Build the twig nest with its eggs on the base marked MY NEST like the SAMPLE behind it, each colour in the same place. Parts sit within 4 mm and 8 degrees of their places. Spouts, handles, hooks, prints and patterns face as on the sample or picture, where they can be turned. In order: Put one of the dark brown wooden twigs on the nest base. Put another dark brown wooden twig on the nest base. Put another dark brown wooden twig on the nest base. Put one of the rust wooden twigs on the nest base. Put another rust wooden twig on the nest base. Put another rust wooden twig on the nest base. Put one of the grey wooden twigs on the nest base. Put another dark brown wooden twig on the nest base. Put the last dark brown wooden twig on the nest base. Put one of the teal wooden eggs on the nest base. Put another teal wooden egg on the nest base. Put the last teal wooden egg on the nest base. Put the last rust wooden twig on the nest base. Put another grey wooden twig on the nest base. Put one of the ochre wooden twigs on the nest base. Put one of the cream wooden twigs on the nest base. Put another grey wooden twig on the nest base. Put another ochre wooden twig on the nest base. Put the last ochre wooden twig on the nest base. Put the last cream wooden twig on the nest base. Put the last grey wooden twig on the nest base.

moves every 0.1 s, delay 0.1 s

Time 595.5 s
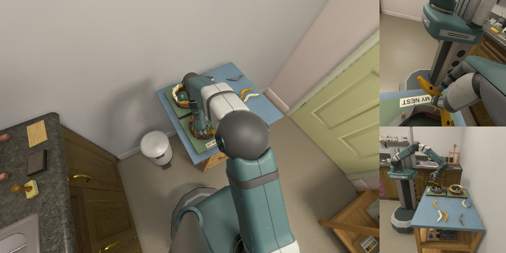C563 R520653323537593494484500401003t515533625i516559626m507544570e526565279 E562563

R501510500
R503509499500500501500
R505509499500501501500
R505508499
R503507499
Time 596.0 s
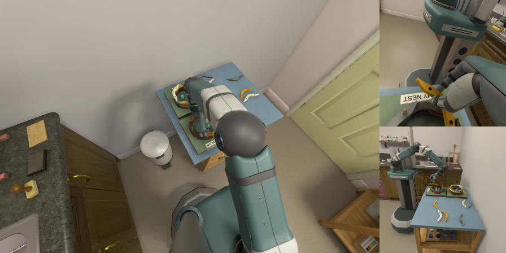C563 R521658322537593494484500401003t516533625i516559626m507544570e526567280 E562563

R501504499
hold
Ri500495499
hold
R500496500
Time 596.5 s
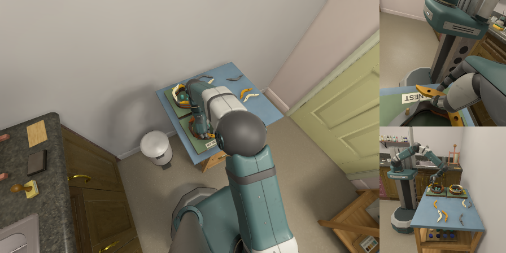C563 R522660322536593494483500401003t516533625i516559626m507544570e526567281 E562563

R499492500i501496498
R495487501500500499500i501497499
R490485502500499499500t500503499m500500501
R484490503500497499500t500504499i500496499
R479497504500496499500t500505499i500495498m499500500
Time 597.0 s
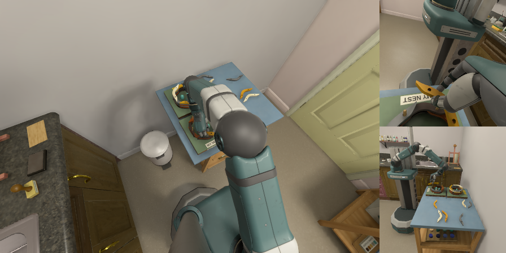C563 R520655323537593494484500401003t516533625i516560626m507544570e525566280 E562563

R482501503
R489502502500498499500m500500499
R496502501m500500499
hold
hold
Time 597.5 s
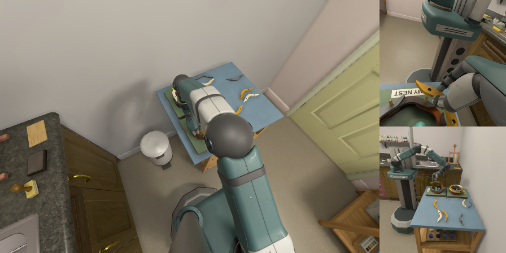C563 R512655324539592495488500401003t516533625i516559625m506544570e521569280 E562563

hold
R501502499500499501500
R502504499500498502500
R501505499500498502500
R500505500
R500506500
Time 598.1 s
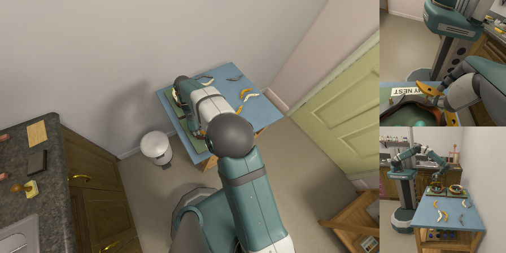C563 R513657324537593496490500400003t516533625i516559625m506544570e521569280 E562563

R500507500
R501507499
R500506500
R500504500
hold
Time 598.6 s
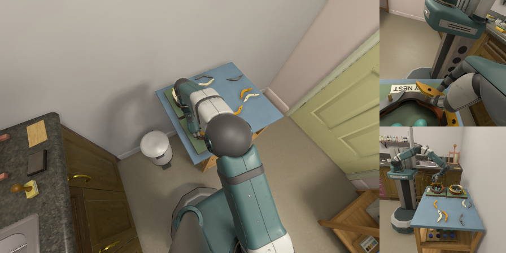C563 R513660324537593496490499400003t516533625i516559625m506544570e521571281 E562563

hold
hold
R500506500
R500512500
R500514500
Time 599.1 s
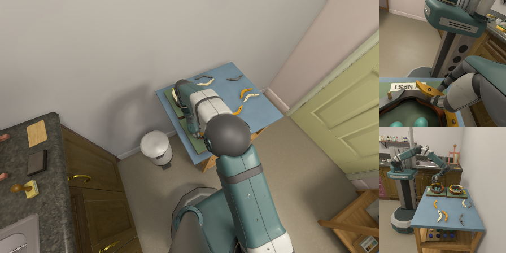C563 R513662324537593496490500400003t516533625i516559625m506544570e520572282 E562563

R500512499
R501507499
hold
R500500500
R500500500
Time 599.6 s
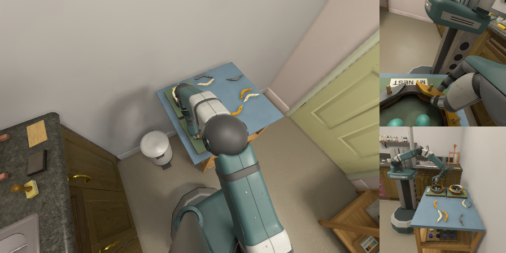C563 R513667324537593496490500400003t516533625i516559625m506544570e520574283 E562563

Rt500504499i501497499m500500499
Rt500501500i500499500
Rt500499500i500501500m500500501
Rt500497500i499503500m500500501
Rt500495500i499505500
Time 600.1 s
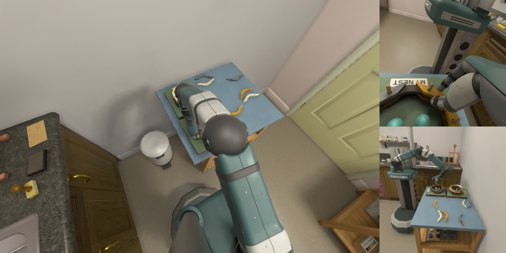C563 R513667324537593496490500400005t515532625i516560626m506544570e520574283 E562563

Rt500493500i499508500m500500502
Rt500495500i500506500
Rt500498500m500500502
Rm500500502
hold
R500499500
R500494500
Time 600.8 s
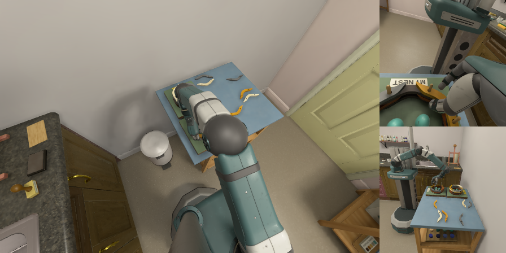C563 R513667324537593496490500400015t515526625i515567626m506544574e520574283 E562563

R500487500501501500500
R501476503504504498500
R503468506508510495500
R505472512515518492500
R506481516521526490500
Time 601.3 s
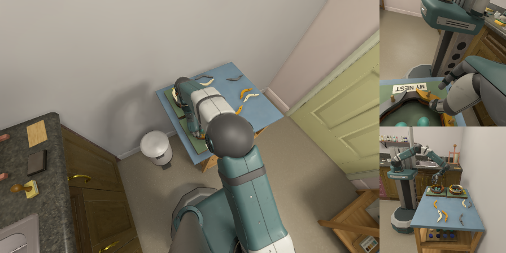C563 R513657325540592499483506402015t515526625i515568626m506544574e521568280 E562563

R508489519523531489500
R509494520522532491500
R509498520521533493500
R509500520520534494500
R510501520519534496500
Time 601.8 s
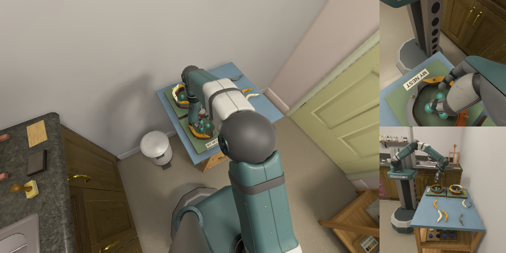C563 R518651336558581506441547435015t515526625i515568626m506544574e527560276 E562563

R511501520519534498500
R512502519519535500500
R513503519518536501500
R514504519517536503500
R514504520517536504500
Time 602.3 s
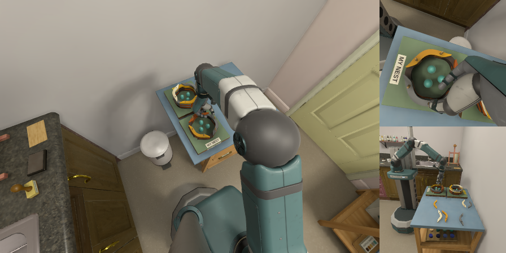C563 R524652346561579493421561502015t515526625i515568626m506544574e533556274 E562563

R515504519517536506500
R516505518517535508500
R516505517517535509500
R517506516516534511500
R518507516516534512500
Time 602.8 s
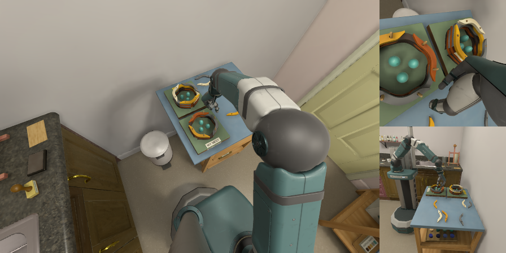C563 R532655356542589483439541568015t515526625i515568626m506544574e539552271 E562563

R518509516516533514500
R518510514516530514500
R516510511514526514500
R512510507510519510500
R508509504506511506500
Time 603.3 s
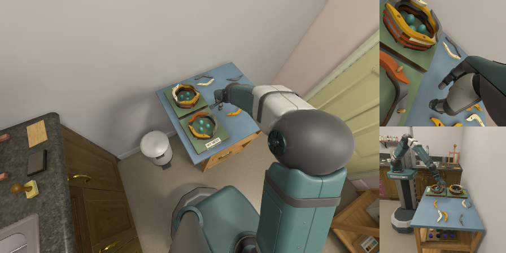C563 R540660365510599495484507598015t515526625i515568626m506544574e545550270 E562563

R504505502503505503500
hold
hold
hold
B503500500
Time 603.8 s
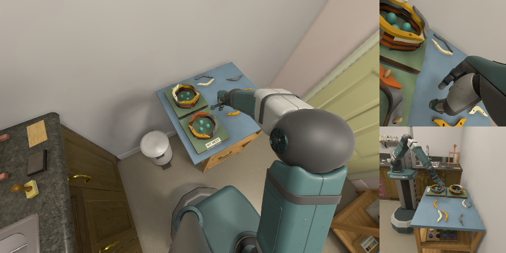C563 R542662366503600500494500600015t515526625i515568626m506544574e546551271 E562563

B511500501
B523500501
B535500502
B546500502
B554500503
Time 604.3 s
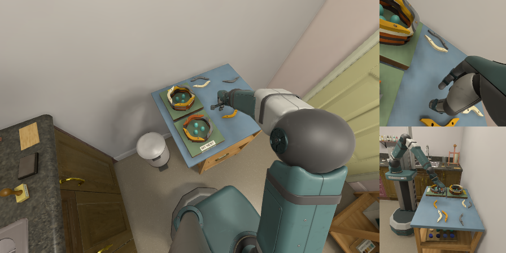C563 R542662366504600500494500600015t515526625i515568626m506544574e544551270 E562563

B560500504
B563500504
B565500504
B564500504
B561500504
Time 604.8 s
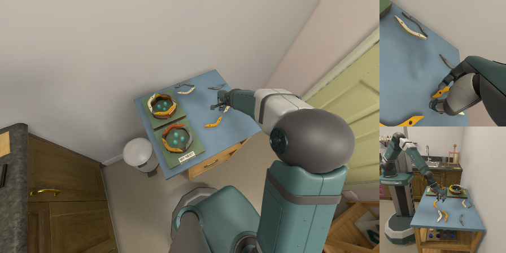C563 R542662366504600500494500600015t515526625i515568626m506544574e543551270 E562563

B554500503
B546500503
B536500502
B525500502
B513500501
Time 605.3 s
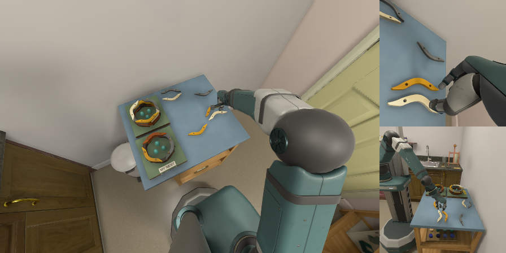C563 R541662366503600500494501600015t515526625i515568626m506544574e544551270 E562563

hold
hold
hold
hold
R500505500 B500500500
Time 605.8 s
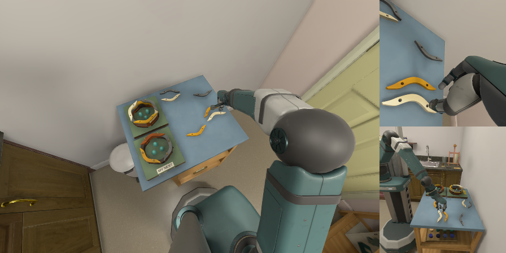C563 R542662366504600500494500600015t515526625i515568626m506544574e546551271 E562563

R500510501
R500517502
R500523502
R500526502
R500525501
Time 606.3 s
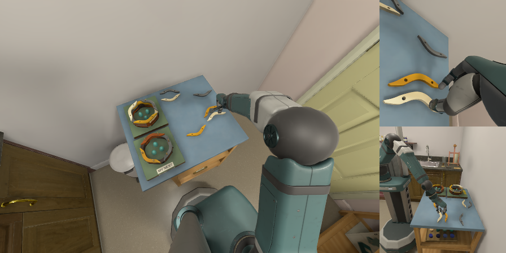C563 R541671367504600500494501600015t515526625i515568626m506544574e546555275 E562563

R501520500501499499500
R501515500
R500511500500500500500
R500507500
hold
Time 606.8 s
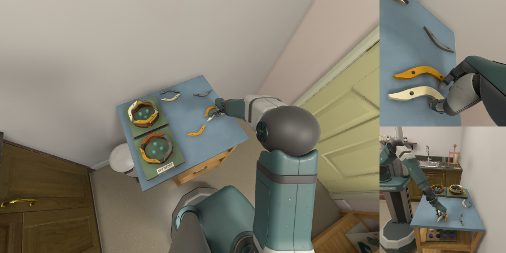C563 R542680367504600500493500600015t515526625i515568626m506544574e546561280 E562563

R500501500
hold
Rt500500499
Rt500507499i500495500
hold
Rt500505500i500495500
Rt500503500i501494499
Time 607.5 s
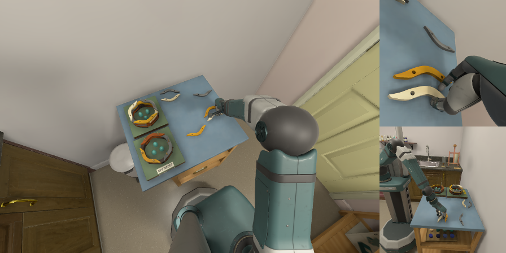C563 R542680367504600500493500600008t515531624i515564626m506544574e546562280 E562563

Rt500503501i501494500
Ri500495500
Rt500502499i500497499
R500501499m500499498
Rt500505499i501494499m500500497
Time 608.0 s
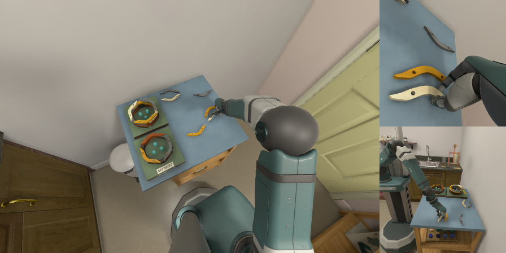C563 R542680367504600500493500600004t515533625i516560626m506544574e546562280 E562563

hold
Rm500500497
Rt500505499
R500500500t500504499i500496499
R500495500
R499489500t500503499m500500501
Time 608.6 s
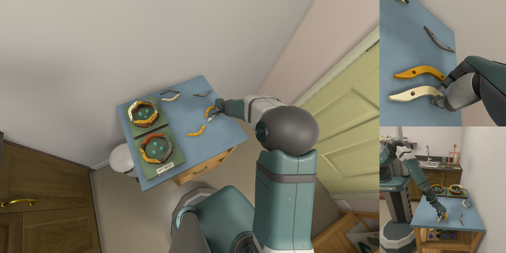C563 R542680367504600500493500600003t515534625i516560626m506544570e546561280 E562563

R493479499500499500500
R484471498500497500500i500497499m500500502
R470470496500494500500t500503499
R460474494500492500500
R454478493500491500500m500500501
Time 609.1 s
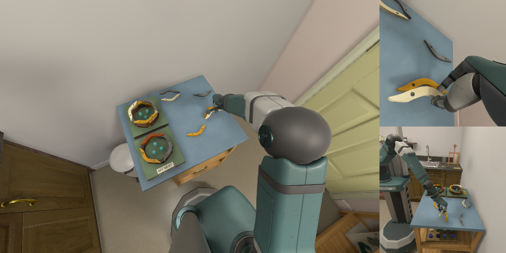C563 R534669366504600500489500599003t515533625i515560626m506544571e543555275 E562563

R452480491500490500500
R451482489500490500500m500500501
R451484487500490500500
R451485485500490500500
R451485483500491500500
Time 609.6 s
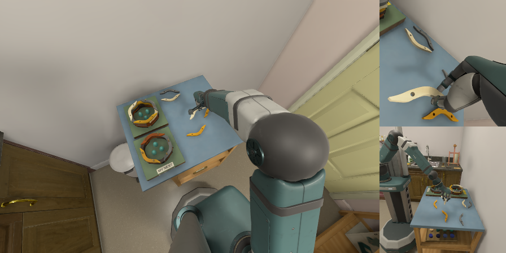C563 R510658361505600502471500596003t515533625i515560626m506544573e534549268 E562563

R455486483500491500500
R460489484500492500500
R471493487499494500500
R482495492
R491497496500498500500
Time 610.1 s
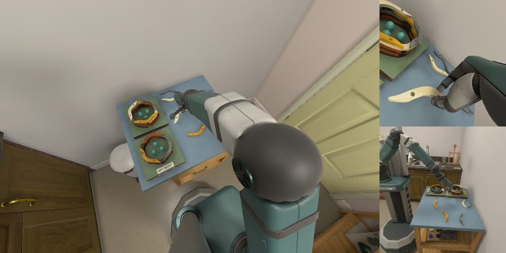C563 R489652353505600502457500590004t515533625i515560626m506544573e527546262 E562563

hold
hold
hold
B504500501
B515500504
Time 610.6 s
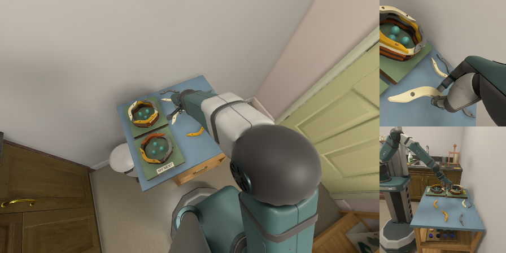C563 R486651352505600502455500589004t515533625i515560626m506544573e526546261 E562563

B530500508
B544500511
B553501514
B556501516
B555501514
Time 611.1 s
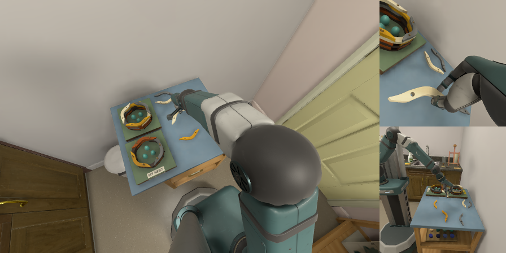C563 R486651352505600502455500590004t515533625i515560626m506544573e526546261 E562563

B549501511
B538500509
B523500505
B509500504
B501500510
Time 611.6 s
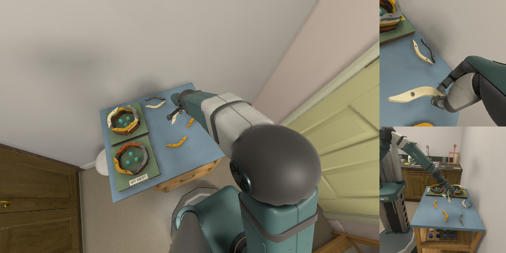C563 R486651352505600502455500590003t515533625i515560626m506544573e525546261 E562563

B499500521
R500500500 B499500536
R500500500 B500500548
R498500499 B500500559
B500500566
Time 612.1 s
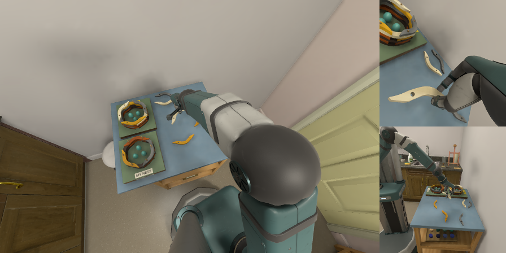C563 R486651352505600502455500589003t515533625i515560626m506544573e526546261 E562563

B500500572
B500500575
B500500575
B500500572
B500500567
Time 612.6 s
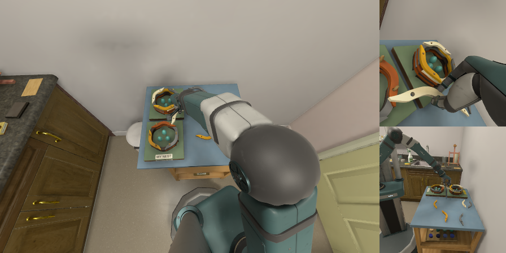C563 R486651352505600502455500589003t515533625i515560626m506544573e526546261 E562563

B500500559
B500500550
B500500538
B500500525
R501499500 B500500511
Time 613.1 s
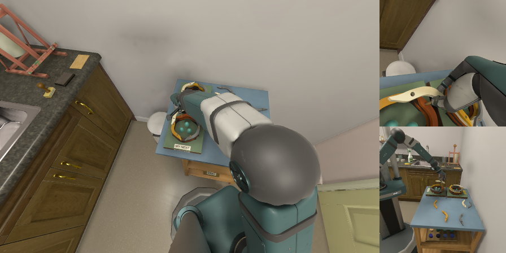C563 R486651352505600502455500589003t515533625i515560626m506544573e526546261 E562563

R502499500
R501500500
hold
hold
hold
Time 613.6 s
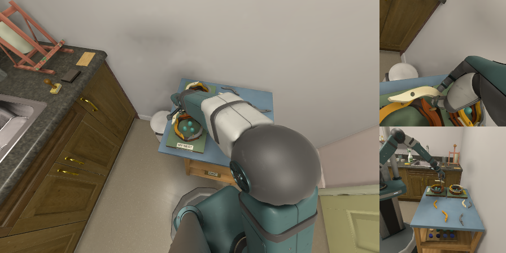C563 R486651352505600502455500590003t515533625i515560626m506544573e526546261 E562563

R502501500500501501500
R503503501500502501500
R505505501499504502500
R506507501499505503500
R506507501499504502500
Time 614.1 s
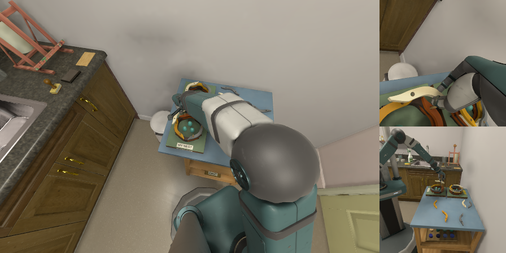C563 R488653353503600501459500591003t515533625i515560626m506544573e526546262 E562563

R504505501500503501500
R502503501
hold
R501500500500500500500
hold
R500500500
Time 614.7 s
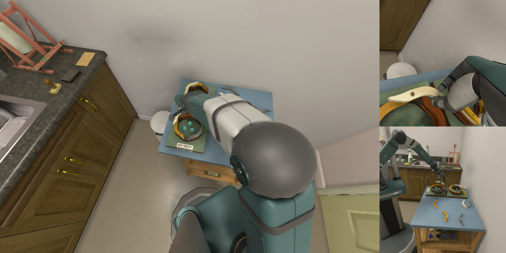C563 R489655353501600501463500593003t515533625i515560626m506544573e527547263 E562563

R500502500
R500504499
R500506499
R500506499
R500507500
R500507500
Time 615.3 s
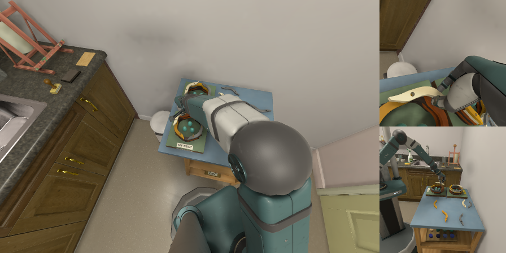C563 R489658353501600501463500593003t515533625i515560626m506544573e526548264 E562563

R500506500
R500505500
R500503500
hold
R500500499
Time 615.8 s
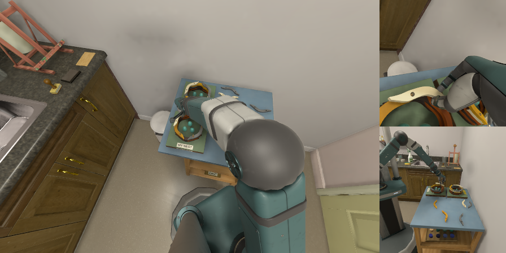C563 R489661353501600501463500593003t515533625i515560626m506544573e526549266 E562563

hold
R500500500
hold
R500502500
R500505500
R500508500
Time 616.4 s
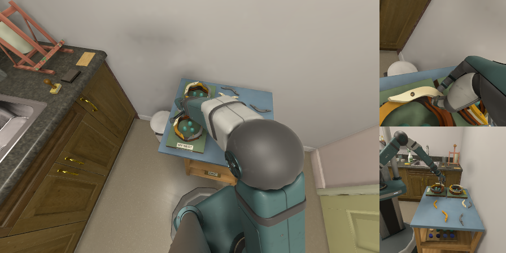C563 R489661353501600501463500593003t515533625i515560626m506544573e526550266 E562563

R500508500
R500506499
R500503499
hold
hold
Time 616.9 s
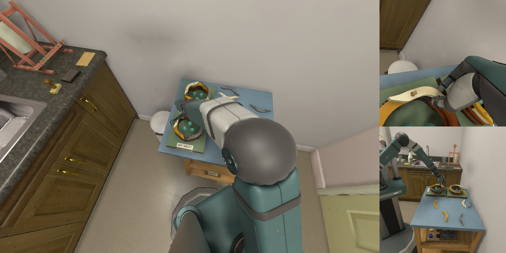C563 R489664353501600501463500593003t515533625i515560626m506544573e525551267 E562563

Rt500502500i500498500
Rt500501500i500499500
Rt500499500i500501500
Rt500497500i500503500
Rt500495500i499505500
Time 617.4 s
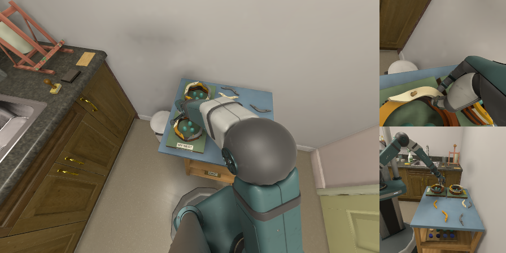C563 R489664353501600501463500593005t515532625i515560626m506544573e525551267 E562563

Rt500492499i499509499m500500501
Rt501495499i500506499
Rt500498499
hold
Rt500501500
R500499500i500499500
R500494500
